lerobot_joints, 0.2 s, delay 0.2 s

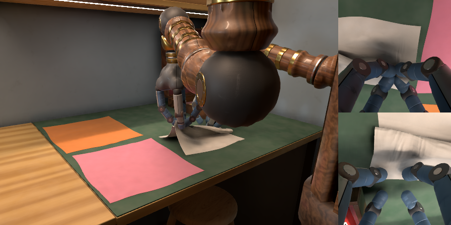R joints -19 -6 5 108 7 -91 -40, 522 -95 25, 15 17 -97, 55 81 22, 40, tips 0 -30 179, 30 0 179, 0 30 179, -30 0 179. L joints 6 -9 -23 117 4 -109 -16, 430 74 71, -3 -12 -99, -82 57 -4, 5, tips 0 13 176, 10 1 174, 1 -11 174, -12 -2 175. Torso joints 528. Base. Camera -223 471 324, 85 -46 -28, -47 -88 3
{"right_j1.pos": -19.0, "right_j2.pos": -5.8, "right_j3.pos": 4.5, "right_j4.pos": 107.6, "right_j5.pos": 7.5, "right_j6.pos": -90.7, "right_j7.pos": -40.3, "right_grip.pos": 21, "right_thumb_x.pos": 0.0, "right_thumb_y.pos": -29.8, "right_thumb_z.pos": 178.6, "right_index_x.pos": 30.1, "right_index_y.pos": -0.2, "right_index_z.pos": 178.9, "right_middle_x.pos": 0.1, "right_middle_y.pos": 29.9, "right_middle_z.pos": 179.0, "right_ring_x.pos": -29.9, "right_ring_y.pos": -0.2, "right_ring_z.pos": 178.8, "left_j1.pos": 5.8, "left_j2.pos": -9.0, "left_j3.pos": -23.2, "left_j4.pos": 117.1, "left_j5.pos": 3.7, "left_j6.pos": -108.6, "left_j7.pos": -16.2, "left_grip.pos": 2, "left_thumb_x.pos": 0.0, "left_thumb_y.pos": 13.3, "left_thumb_z.pos": 175.8, "left_index_x.pos": 10.3, "left_index_y.pos": 0.7, "left_index_z.pos": 174.1, "left_middle_x.pos": 1.1, "left_middle_y.pos": -11.1, "left_middle_z.pos": 174.2, "left_ring_x.pos": -11.6, "left_ring_y.pos": -1.7, "left_ring_z.pos": 174.7, "t1.pos": 528.2, "forward.pos": 0.0, "left.pos": 0.0, "turn_left.pos": 0.0}

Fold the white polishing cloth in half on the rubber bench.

{"right_j1.pos": -19.0, "right_j2.pos": -4.1, "right_j3.pos": 4.5, "right_j4.pos": 105.9, "right_j5.pos": 7.4, "right_j6.pos": -90.4, "right_j7.pos": -40.3, "right_grip.pos": 21, "right_thumb_x.pos": 0.0, "right_thumb_y.pos": -30.9, "right_thumb_z.pos": 179.6, "right_index_x.pos": 30.2, "right_index_y.pos": -0.2, "right_index_z.pos": 179.0, "right_middle_x.pos": 0.1, "right_middle_y.pos": 29.9, "right_middle_z.pos": 179.1, "right_ring_x.pos": -30.2, "right_ring_y.pos": -0.2, "right_ring_z.pos": 179.2, "left_j1.pos": 5.8, "left_j2.pos": -8.9, "left_j3.pos": -23.2, "left_j4.pos": 117.1, "left_j5.pos": 3.7, "left_j6.pos": -108.7, "left_j7.pos": -16.2, "left_grip.pos": 0, "left_thumb_x.pos": 0.0, "left_thumb_y.pos": 9.8, "left_thumb_z.pos": 173.8, "left_index_x.pos": 6.5, "left_index_y.pos": -0.3, "left_index_z.pos": 172.0, "left_middle_x.pos": 0.4, "left_middle_y.pos": -7.7, "left_middle_z.pos": 172.6, "left_ring_x.pos": -5.7, "left_ring_y.pos": -0.4, "left_ring_z.pos": 171.4, "t1.pos": 528.1, "forward.pos": -0.1, "left.pos": 0.0, "turn_left.pos": 0.0}
